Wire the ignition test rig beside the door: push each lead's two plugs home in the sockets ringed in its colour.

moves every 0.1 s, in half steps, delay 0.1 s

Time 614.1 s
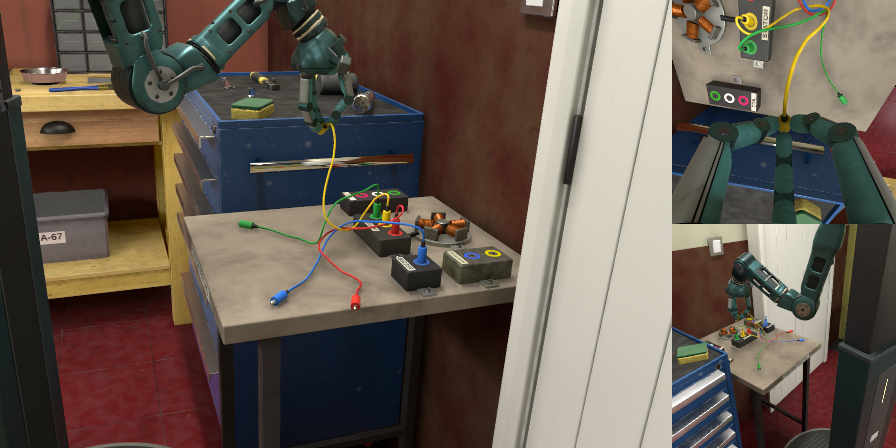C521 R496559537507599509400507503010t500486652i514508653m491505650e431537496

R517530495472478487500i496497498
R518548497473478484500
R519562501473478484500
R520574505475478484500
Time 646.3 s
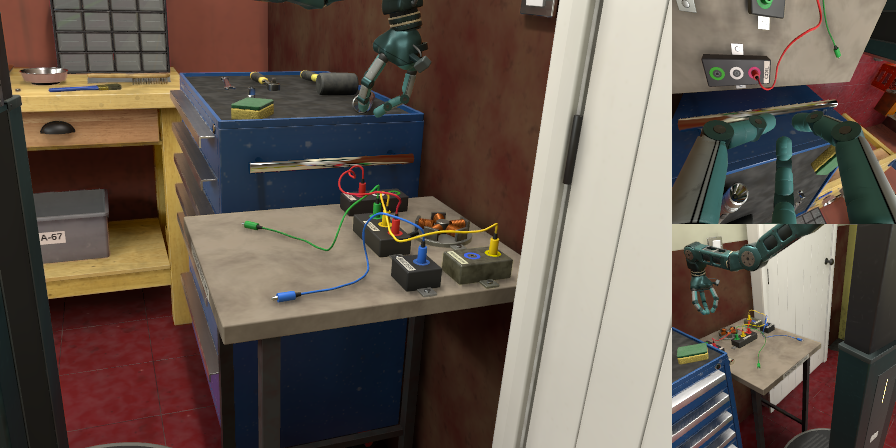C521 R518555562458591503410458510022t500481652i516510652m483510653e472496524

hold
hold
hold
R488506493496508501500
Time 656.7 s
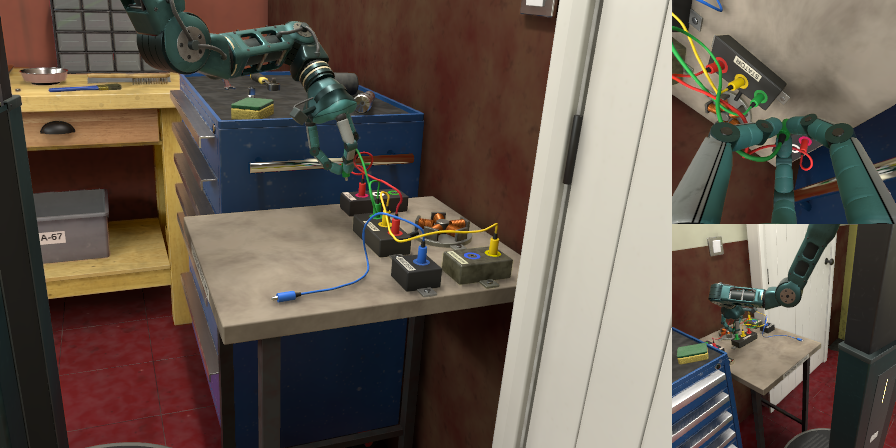C521 R507578541529596495455518587007t500489650i510506651m489506651e438524510

R560440563494466510500
R566448570496466507500t500522486i470483475m531482474
R567456569496468507500t500519489i474485481m527484480
R561464561497472505500t500522486i471483476m530483475
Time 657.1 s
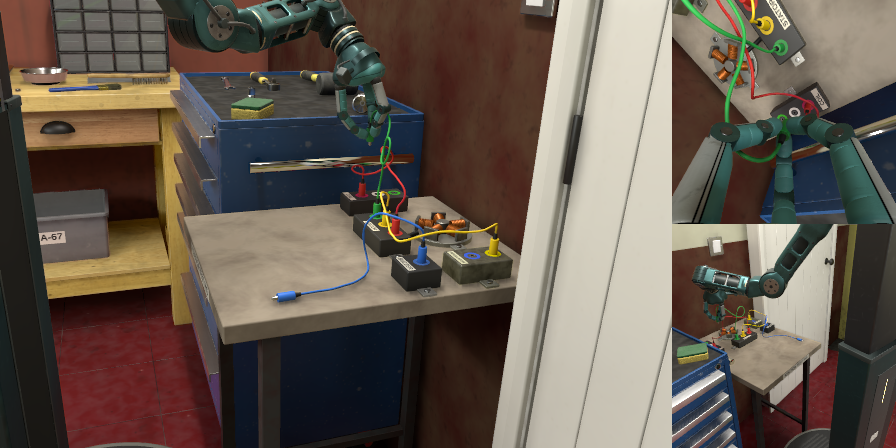C521 R518566552524597498435518574007t500489650i510506651m489506651e449515520

R551472553499476504500t500525484i468481472m533481471
R537480540499482502500t500527481i465480468m536479467
R528486528499488502500
R514492515t500525483i467481471m534480470
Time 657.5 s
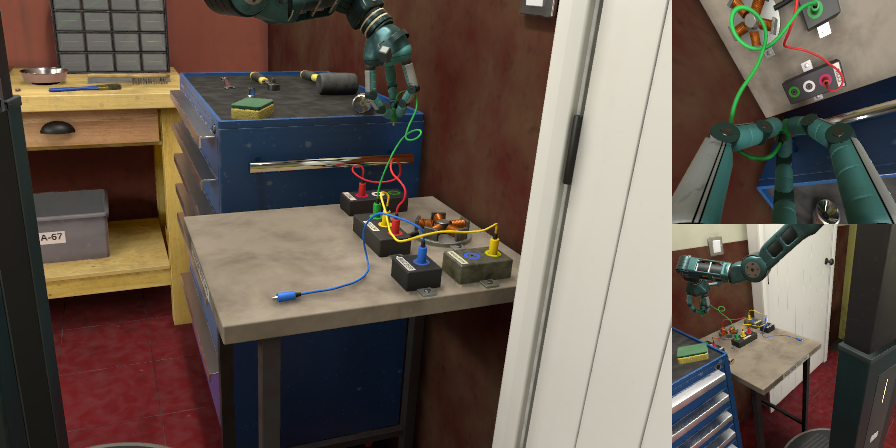C521 R531558566520598499420516557007t500489650i510506651m489506651e459502529

Rt500520488i473484479m528484478
Rt500519489i474485481m527484480
hold
Ri474485480
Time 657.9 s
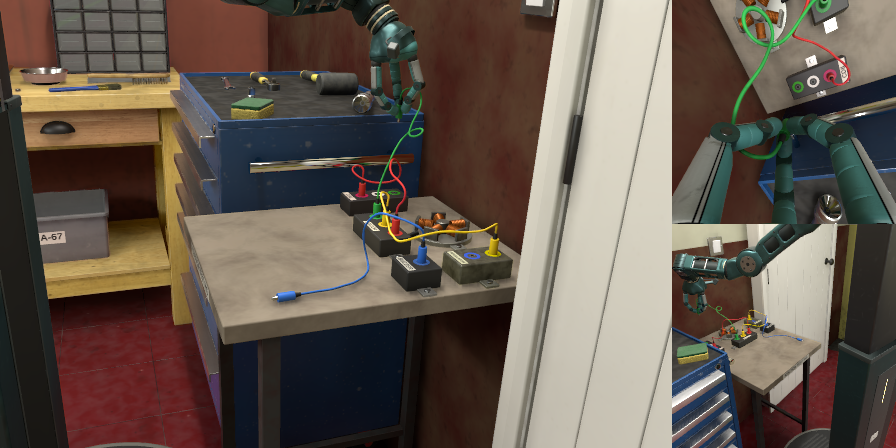C521 R533557568519598500418516555007t500489650i510506651m489506651e461499531

R500508500e499508498
R500520500e500522500
R500534500e500536500
R502544499e500542500
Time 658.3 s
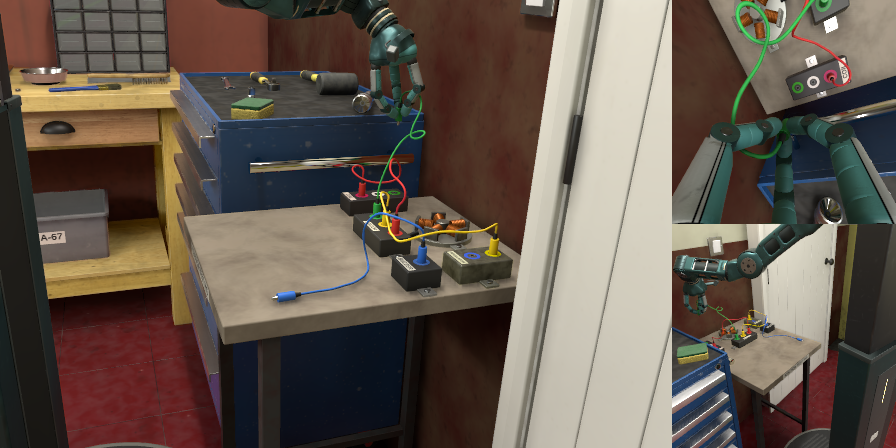C521 R533559568519598500418516555008t500489650i510506651m489507651e461502531

R502554499e500544500
R500554500e500544500
R500548500e500544500
R500542500e500544500
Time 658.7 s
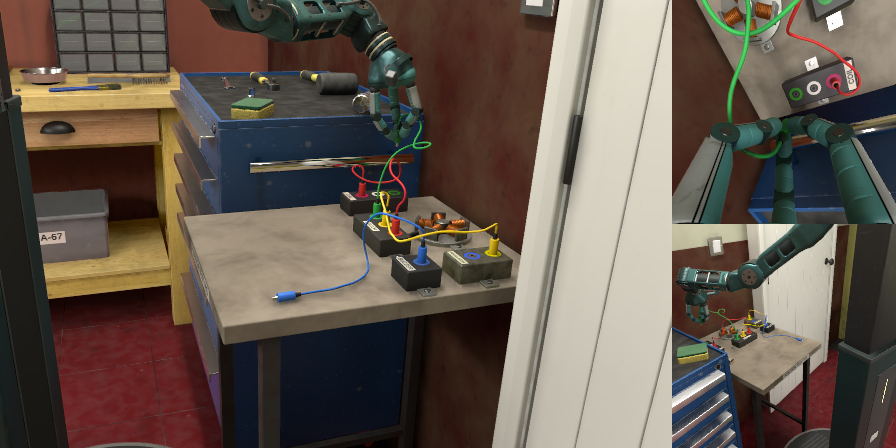C521 R533571568519598500418516556008t500489650i510506651m489507651e462511531

R500540500e499544498
R500540500e499544498
R500542500e500544500
R500544500e500544500
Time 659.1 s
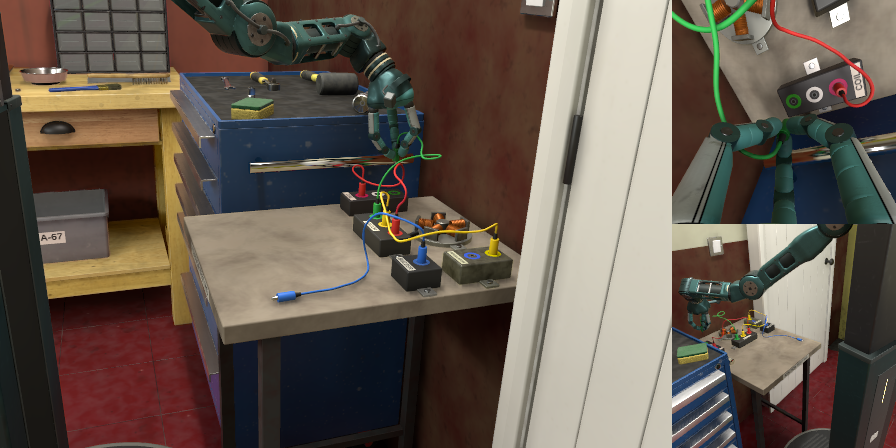C521 R533580568519598500418516555008t500489650i510506651m489507651e462521531

R500538500e499544498
R500526500e498542499
R500514500e498524499
hold
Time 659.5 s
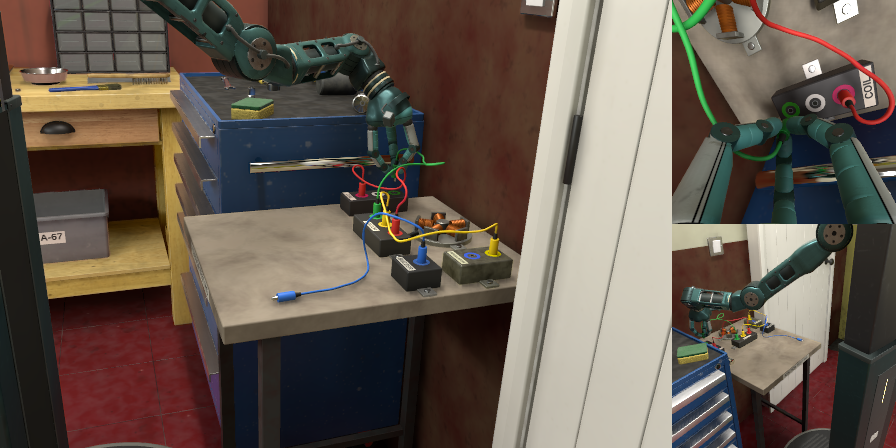C521 R533588568519598500418516555008t500489650i510506651m489507651e461530531

hold
hold
hold
R499516498498498501500
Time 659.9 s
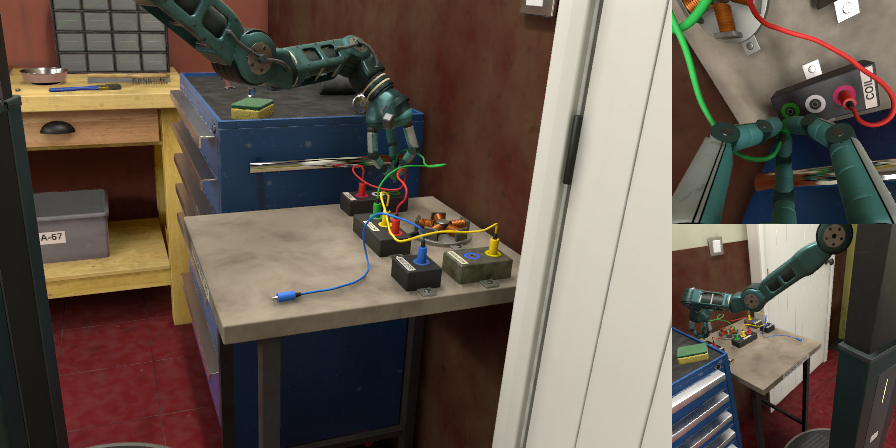C521 R533589568519598500418516555008t500489650i510506651m489507651e461531531

R499528498496498499500
R499524498
R500516500
R500514500
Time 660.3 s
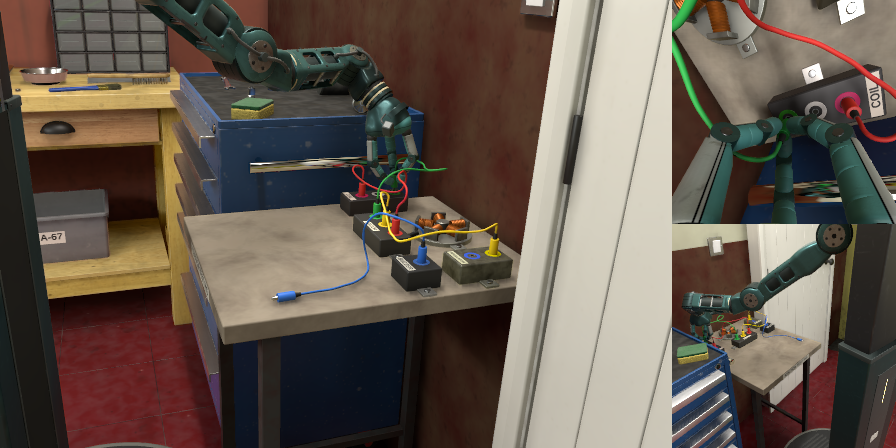C521 R533593568519598498418517554008t500489650i510506651m489507651e462530532

R500512500
R499512498
R498516499t500522486i471483476m530482475
R498520499t500525483i468481472m533481471
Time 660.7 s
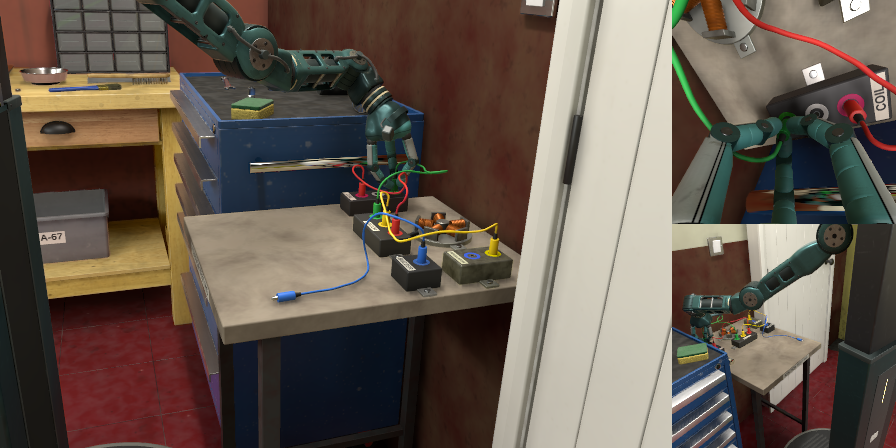C521 R533595568520598498418518554008t500489650i510506651m489507651e462529532

R498524499t500527481i465480468m536479467
R497526497
R495526497
hold
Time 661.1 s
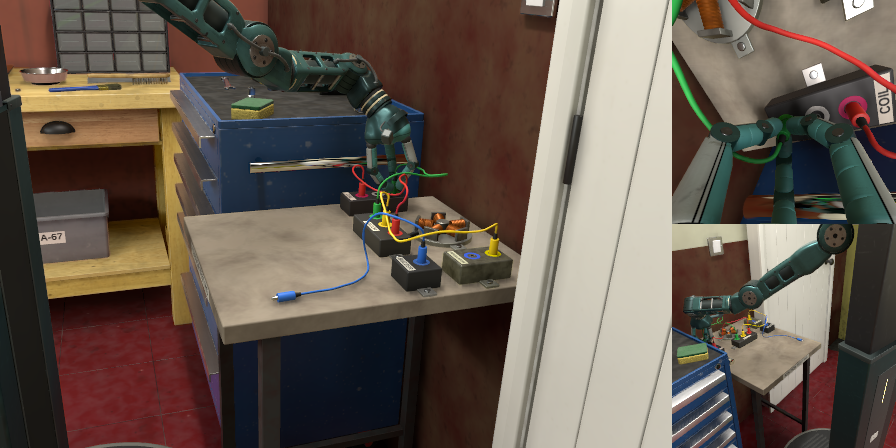C521 R533597568520598498418518554007t500489650i510506651m489506651e463528533

R495526497
hold
hold
R498512499
R500500500
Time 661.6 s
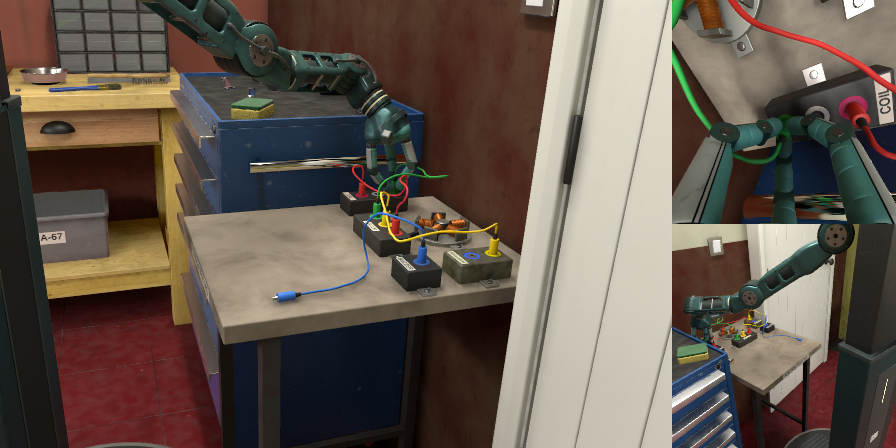C521 R533597568521598499418518555007t500489650i510506650m489506651e463528533

R500500500
hold
hold
R500500500t500524484i468482472m533481471
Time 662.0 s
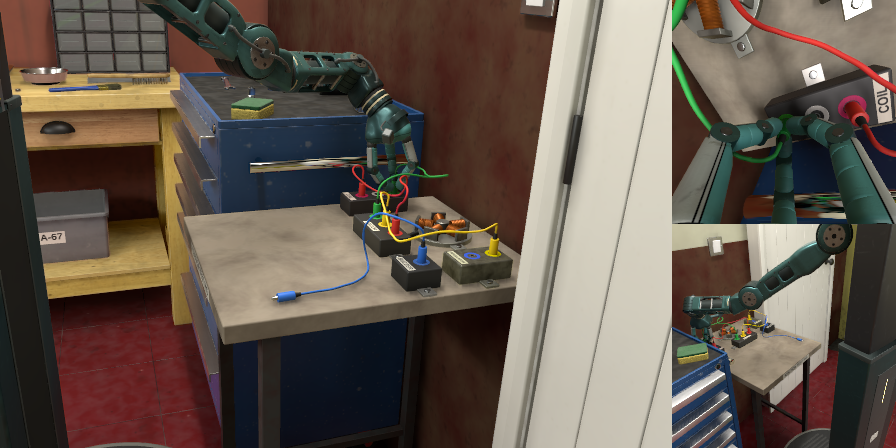C521 R533597568520598498418517554007t500489650i510506651m489506651e462529532

R500498500t500512493i482489487m520489486
Rt500497501i500500499m501499499
Rt500491503i507504502m494503502
Rt500491503i507504502m494504502
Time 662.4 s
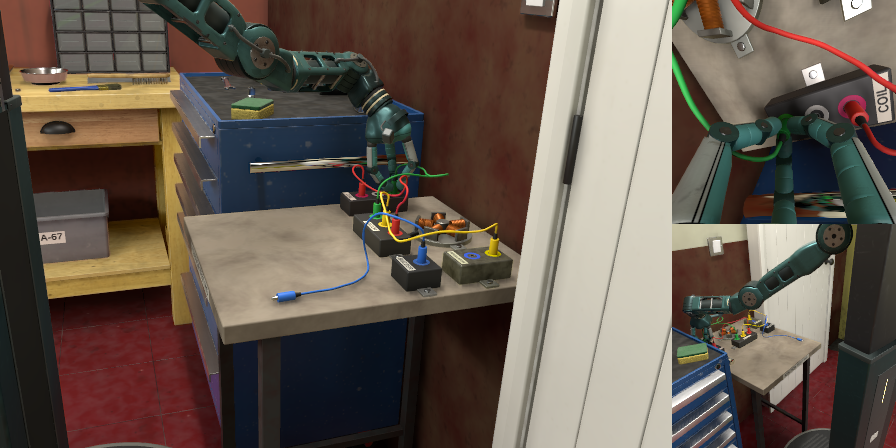C521 R533596568519598498418517554010t500487651i512507651m488507652e462529532

Rt500492502i507504502m494504501
Rt500498500i503502501m497502500
Rm500500499
Ri499500500
R500498500t500501500
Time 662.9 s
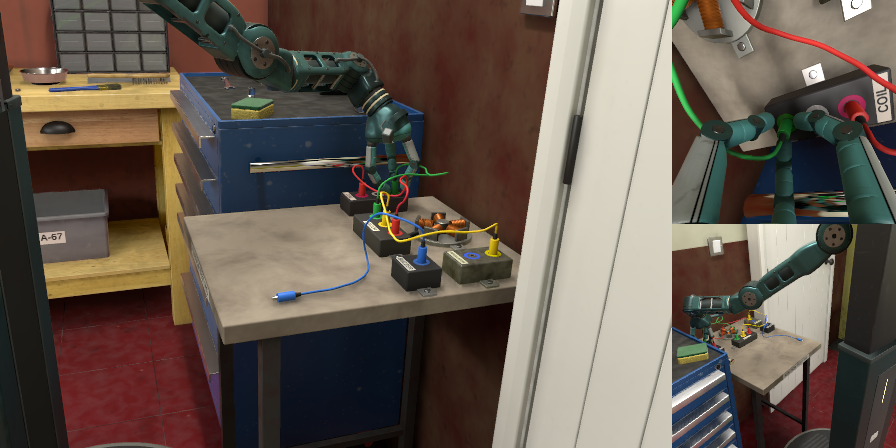C521 R533596568519598498418517554025t500479653i518510653m482510653e462529532

R500492500
R500482498
R499468496
R498450494499500502500
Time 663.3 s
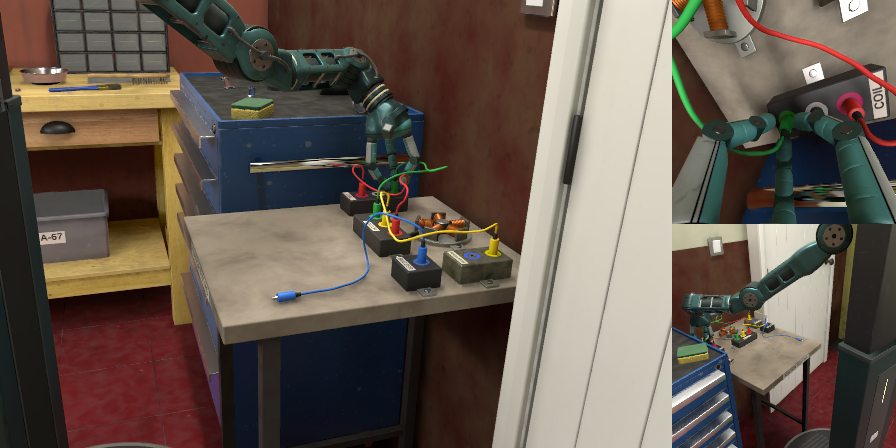C521 R533593568520598498418517554023t500481652i517510653m483510652e462530532

R495436481495498503500
R489424457491498504500
R483430434487496507500
R480446416486494510500
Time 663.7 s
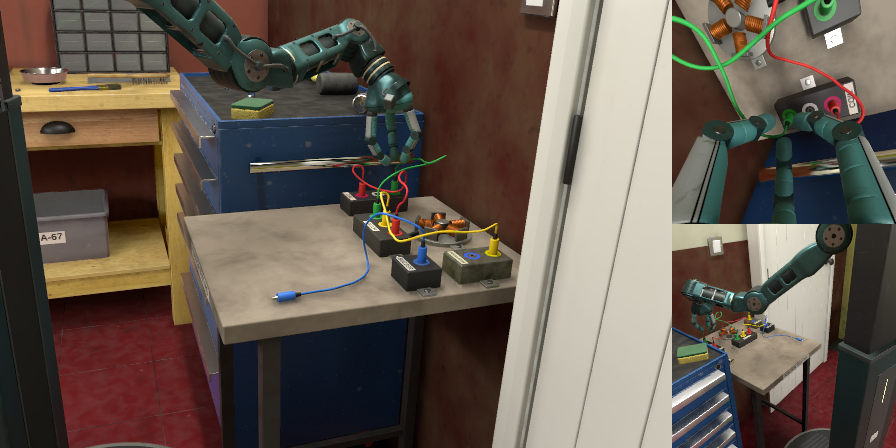C521 R531579561517598494417518553023t500481652i517510653m483510652e460534529

R475464405484494510500
R474474401484496510500
R472482400484496510500
R470488400485498512500
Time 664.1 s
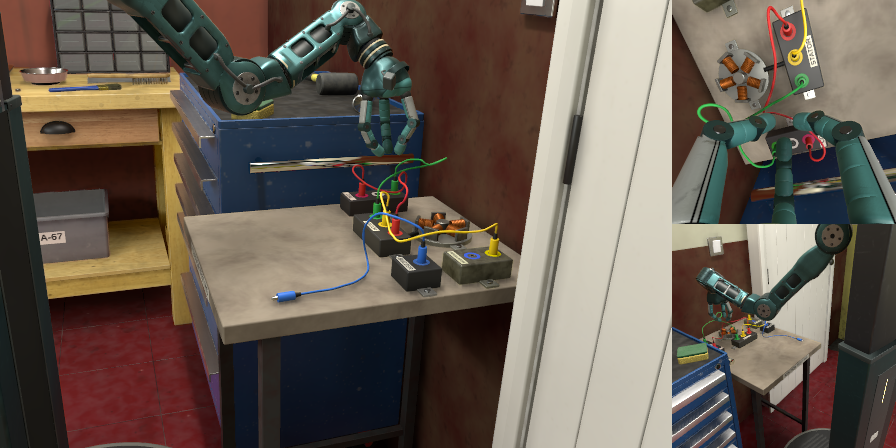C521 R526571540510598484413517547023t500481652i517510653m483510652e458542520

R468496399483500515500
R468504401484502517500
R465512404484504519500
R463518404485504520500
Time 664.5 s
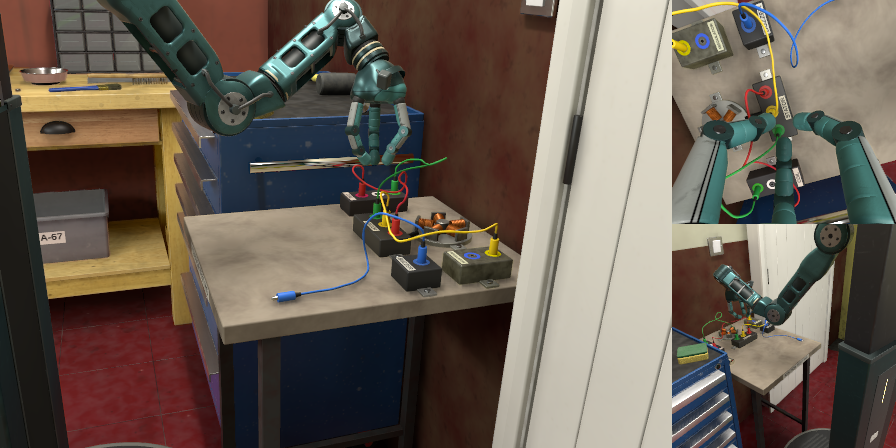C521 R518570518500596473412512546023t500481652i517510653m483510652e455548511

R460526407488508524500
R458534410489510528500
R457538414490512532500
R459540420490514532500
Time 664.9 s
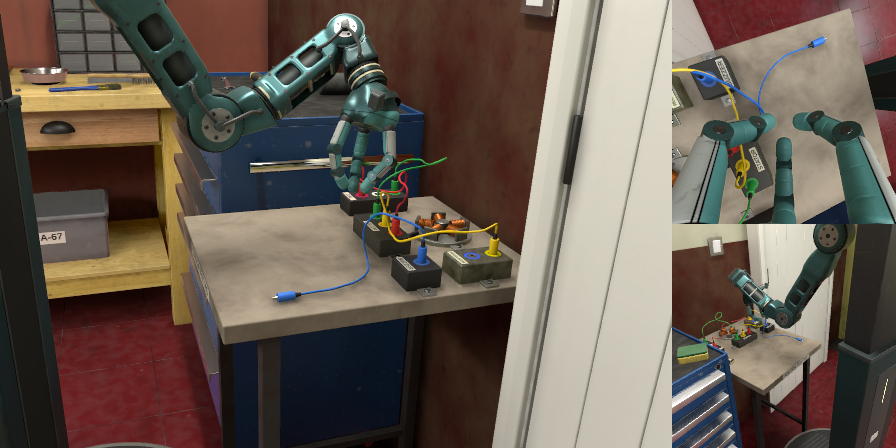C521 R510576500483592466413502549023t500481652i517510653m483510652e452553502

R458540424492516533500
R460540432494516533500
R461542438496516532500
R460542442498516533500
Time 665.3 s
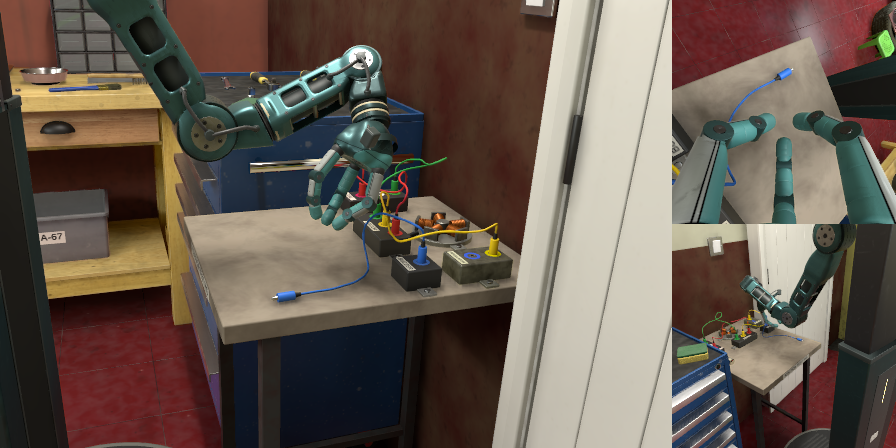C521 R499585481453581464422482561023t500481652i517510653m483510652e451554495

R467542451500516531500
R476544463501514527500
R483542475501510520500
R488538485502506514500
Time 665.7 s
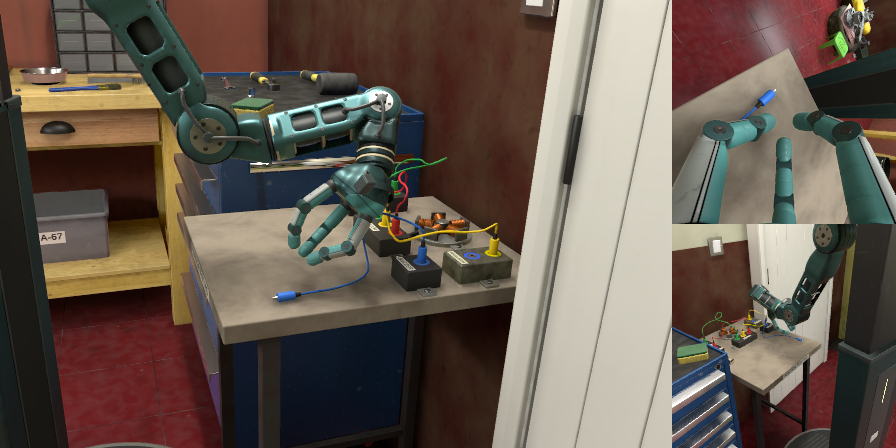C521 R491595472432568471436465569023t500481652i517510653m483510652e453554490

R494526491502504508500
R497510497501502502500
hold
hold
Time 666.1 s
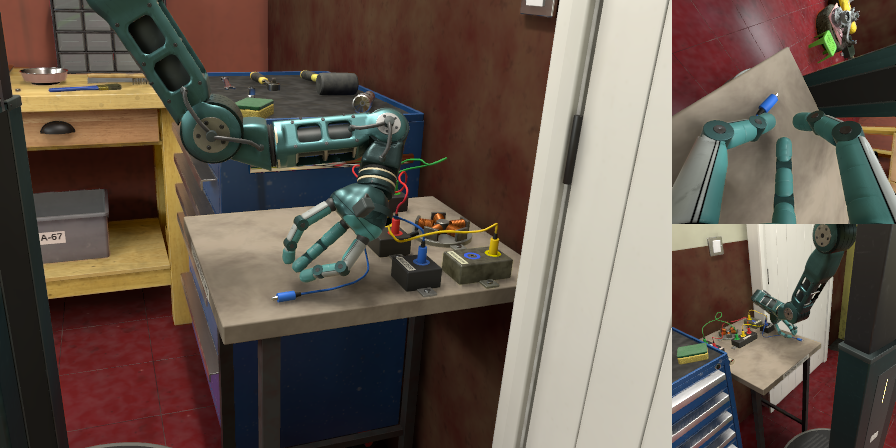C521 R490599470428564474440462570023t500481652i517510653m483510652e455553489

hold
R495506487500498500500
R487512472
R483512465500496500500
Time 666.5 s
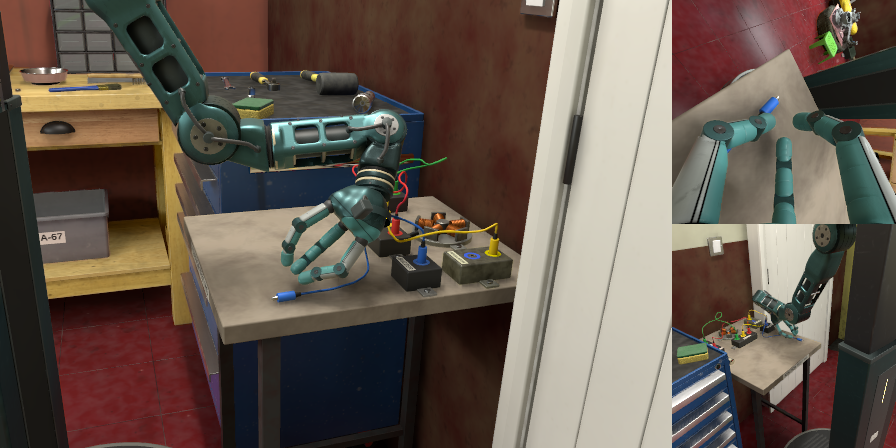C521 R489600468428564473439462570023t500481652i517510653m483510652e454553488

R484512469
R489516482
R497520495
R500520500
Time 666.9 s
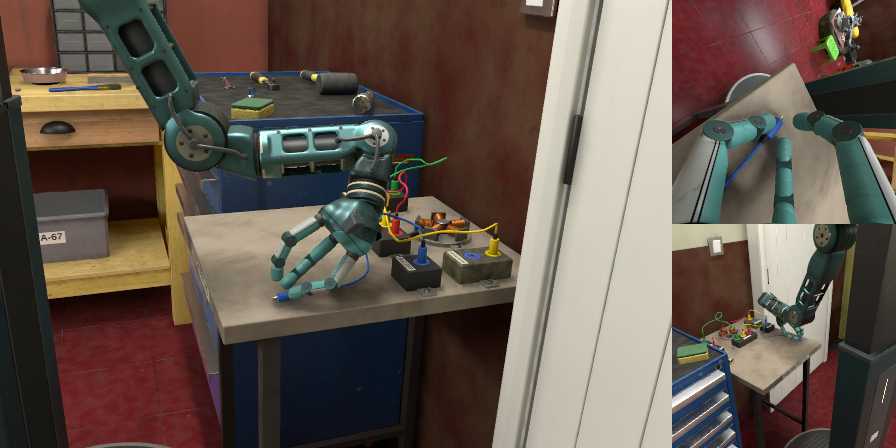C521 R486603463429564472438462569023t500481652i517510653m483510652e451555486

R502516499500498500500
hold
hold
Rt500498501m500500501
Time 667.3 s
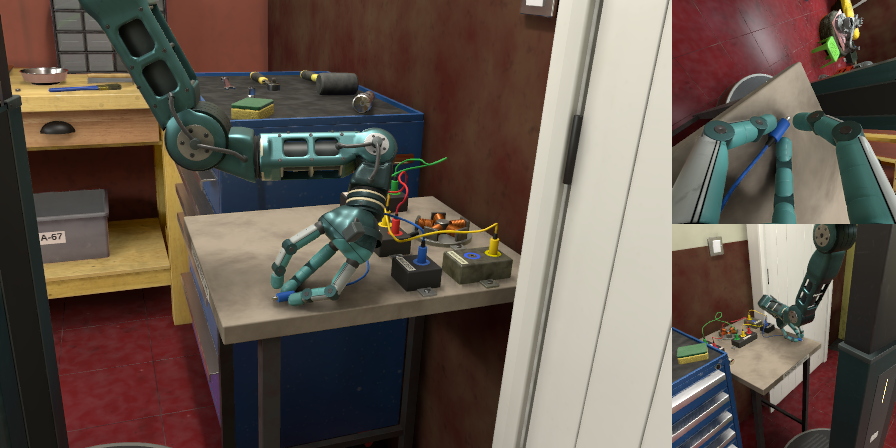C521 R486605462429564471438462568022t500482652i517510653m483510652e451555486

hold
Rt500501501i497498500m501499501
Rt500499500i498499499m501499499
Rt500504498i494496497m506497497
Rt500504498i494496497m506496497
R499502502
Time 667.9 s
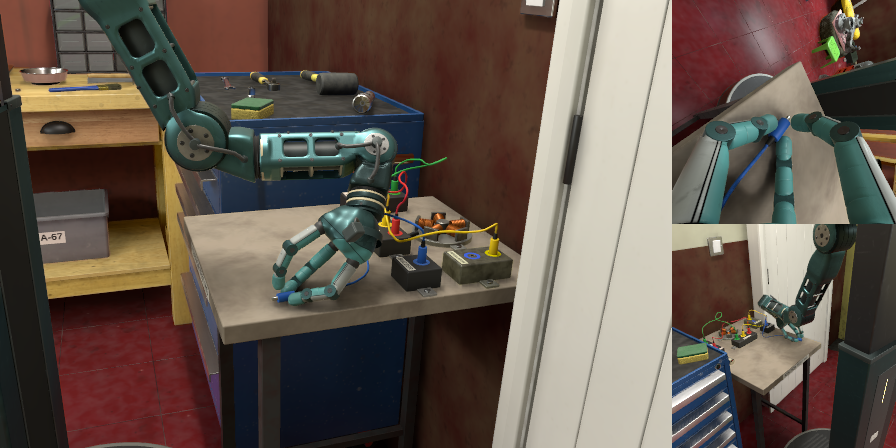C521 R486605463429564471438462568017t500483651i515508652m485509652e451555486

Rt500502500i499499500m502499500
Rt500501500
R500500500
Rm503498499
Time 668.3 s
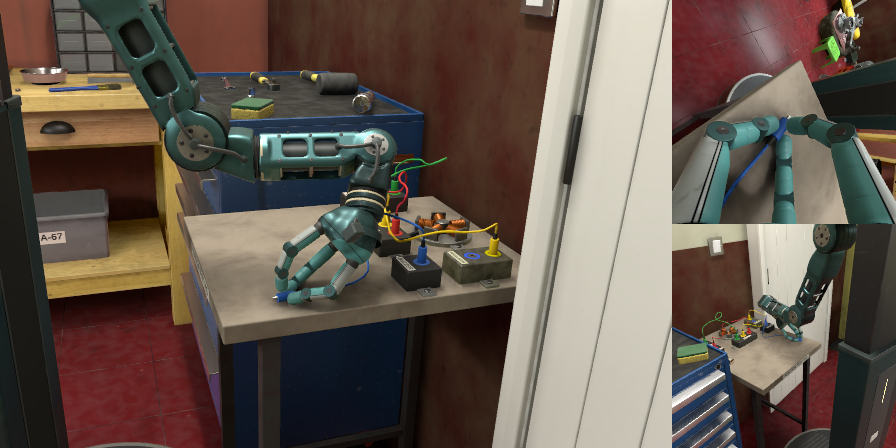C521 R486606463429564471438462568012t500485651i511506650m486508652e451555486

R500494500500502498500
R500488502499504494500
R501478504499506488500
R504468507499508482500
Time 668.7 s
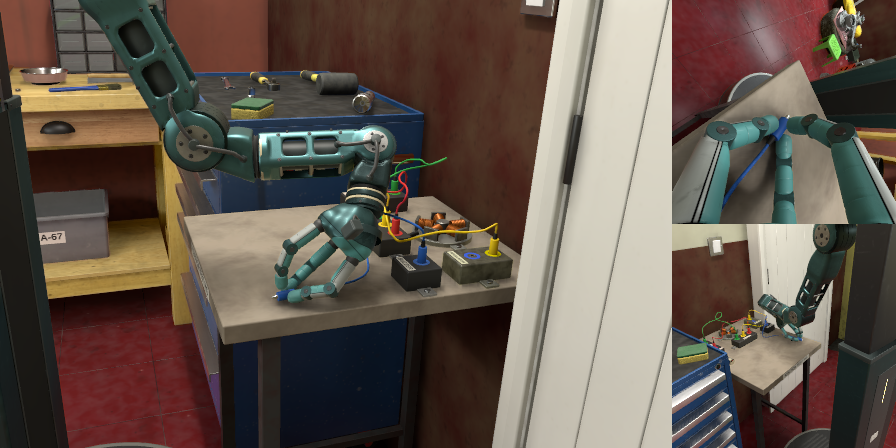C521 R486605463430566472438463569012t500484652i511506650m487508652e450556486

R507462513500512475500
R512462522499514471500
R516466529498516469500
R519474532498516469500
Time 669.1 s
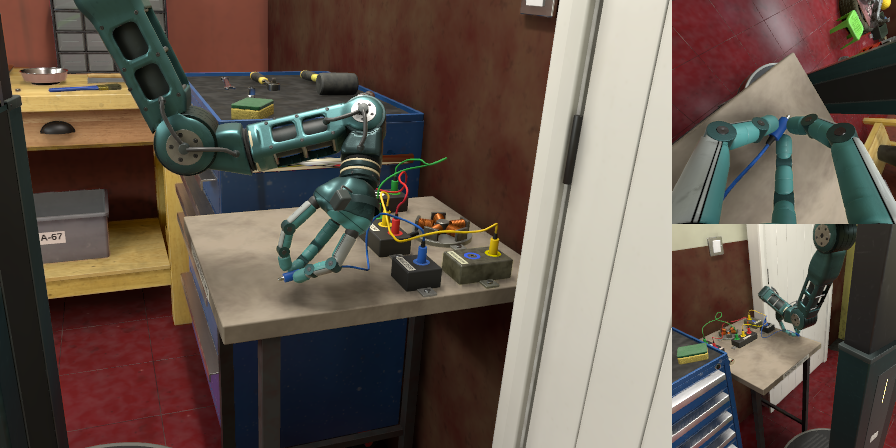C521 R488597466441578477438475575012t500484652i511506650m487508652e446557486

R521476534500516469500
R522478536500516467500
R522478536498516468500
R520480536498516469500
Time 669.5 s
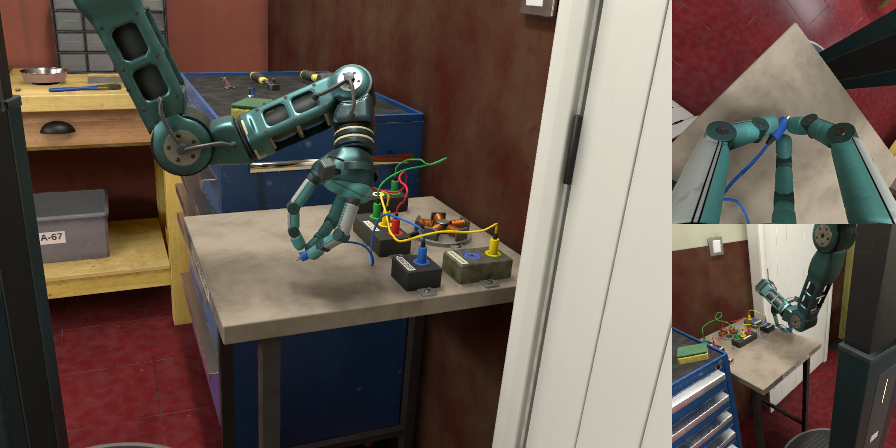C521 R493592474460590483444491582012t500484652i511506650m487508652e444558488

R519482534500514469500
R519486532500514469500
R520494528498516469500
R517502527498516468500
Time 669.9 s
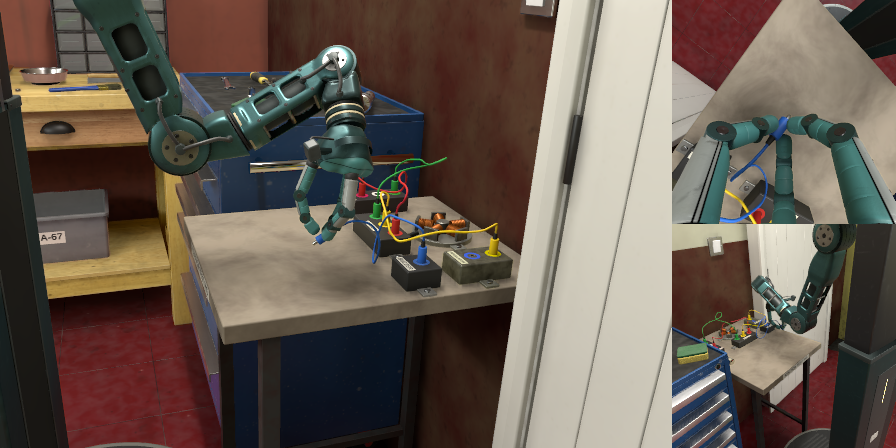C521 R498588481478596485451502587012t500484652i511506650m487508652e442559490

R517508525500516467500
R516512523500516469500
R516516521500516469500
R514518521498514468500
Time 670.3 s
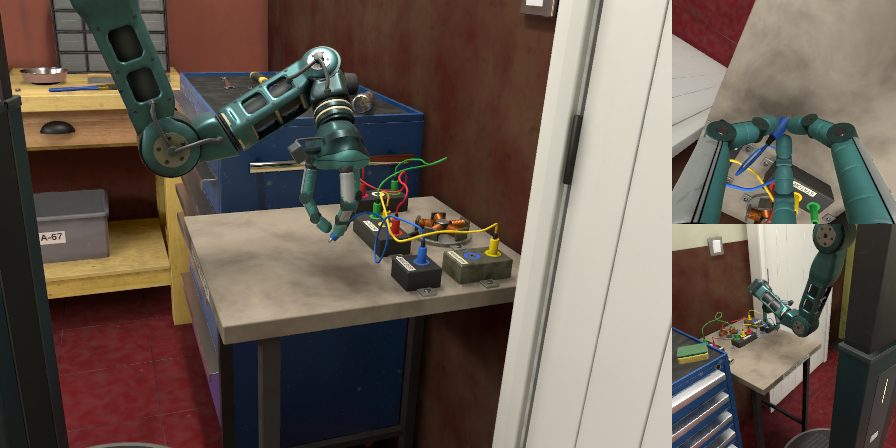C521 R503589487503599486466515593012t500484652i511506650m487508652e437560491

R515518519498514468500
R517518518500516467500
R524522514500516467500
R531526508500514469500
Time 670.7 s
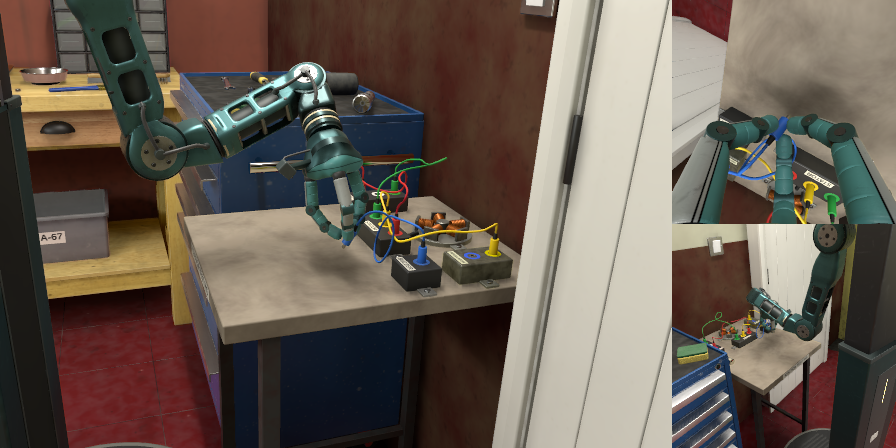C521 R507593491526595483482522596012t500484652i511506650m487508652e432561491

R540530496500512475500
R542530487499510482500
R538524486500506485500
R526518489499504490500
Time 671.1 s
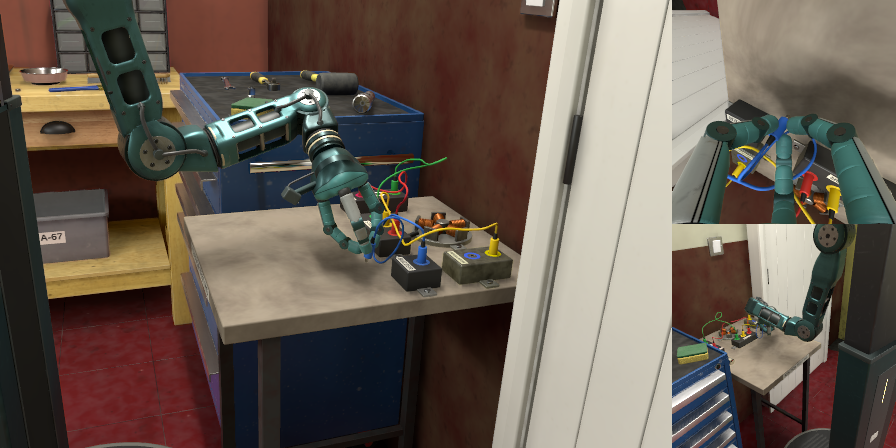C521 R515599491542588479496525597012t500484652i511506651m487508652e432561492

R513508493
hold
hold
R500500500
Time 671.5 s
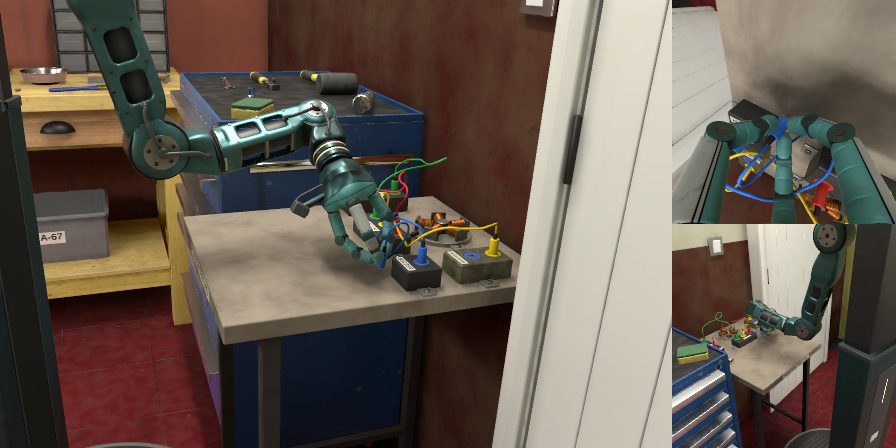C521 R519602489545586478499525597012t500484652i511506651m487508652e433561492

R502500499501500502500
R507502496503500505500
R514500492504500509500m501499499
R516500492505500513500t500501500i501501501
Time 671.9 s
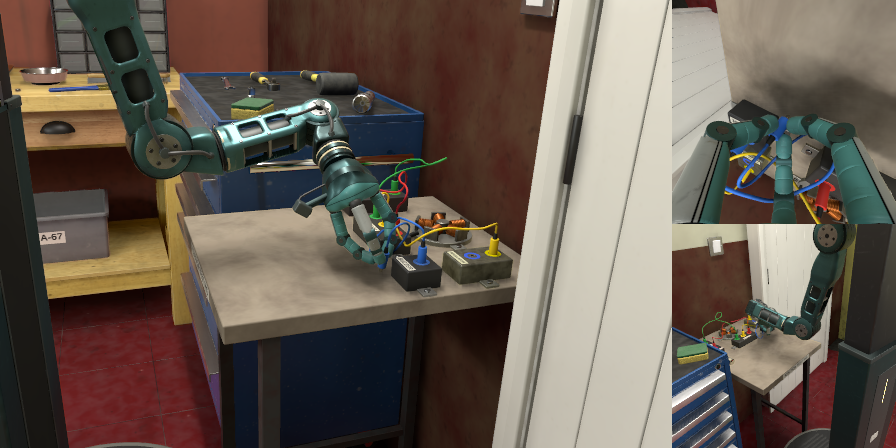C521 R520602489544587479498524597012t500484652i511506651m487508652e434561492

R515500494507500513500
R513500495506500509500i502501501m501500500
R514500492504500507500
R514502492502500508500
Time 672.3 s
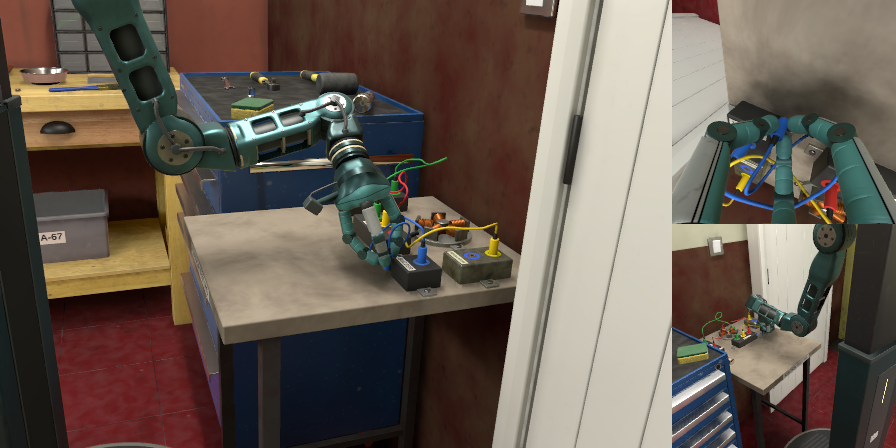C521 R522602488536592484496519598014t500485652i512507651m486508652e439559492

R509504494502502510500
hold
Rm499500500
hold
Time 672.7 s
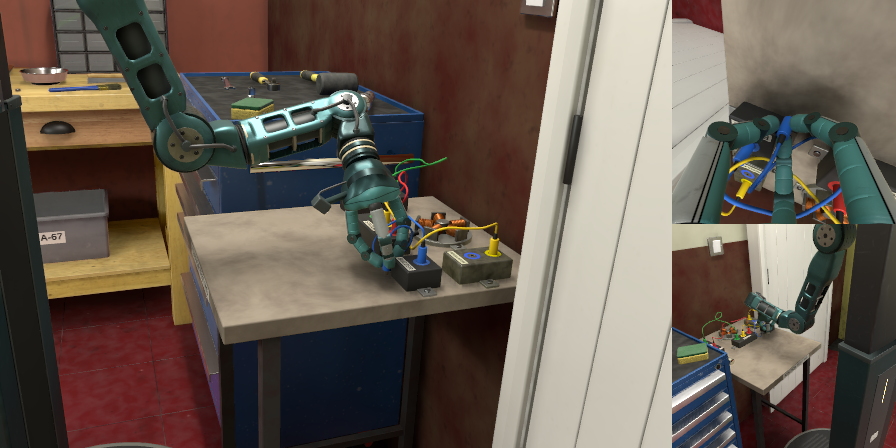C521 R524602487531594485496518598014t500485652i514508652m487507652e443558493

hold
hold
hold
R501502498
hold
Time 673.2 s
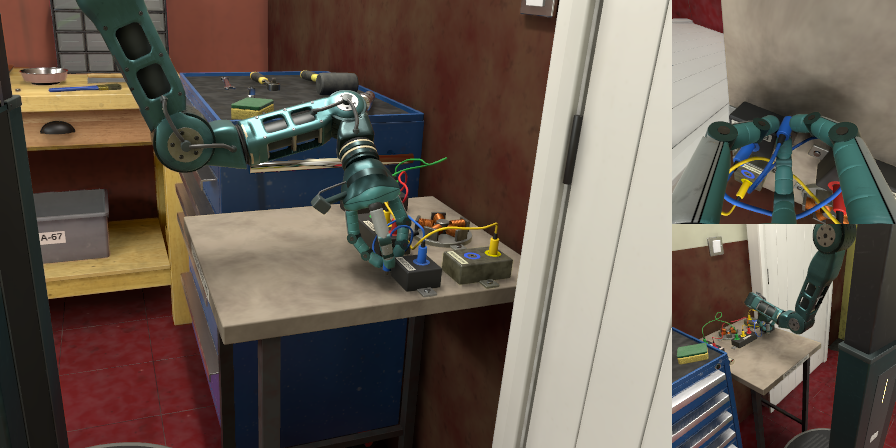C521 R524602487531594485496518598014t500485652i514508652m486508652e443558493

Rt500499501
hold
hold
R500500500t500507497i489494495m510494495
R500496500502498500500t500518490i476486485m523487485
